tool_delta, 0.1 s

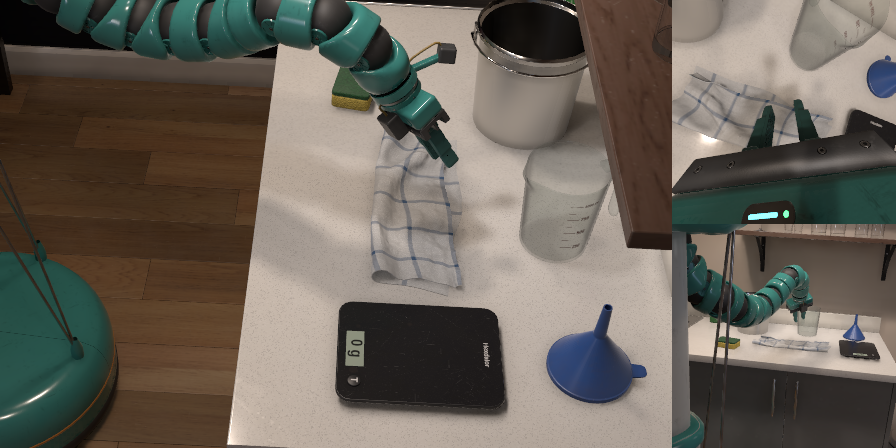R 191 1039 1222, 55 83 -2, 45 -32 -83, 28. Camera 2078, 3 70 72, 100 -4 0

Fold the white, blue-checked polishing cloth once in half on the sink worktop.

R490527495497503519500
